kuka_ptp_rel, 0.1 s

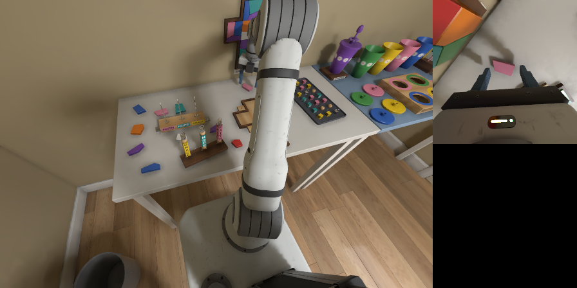R joints 23 33 84 0 63 16, 611 -233 34, 1 0 -100, -64 -77 -1, 65. Torso joints 307. Camera -8 128 527, 54 -18 -82, -31 -95 0

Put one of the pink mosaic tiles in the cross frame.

PTP_REL {A1 -0.05, A2 0.29, A3 0.14, A4 0.00, A5 -0.43, A6 0.05}
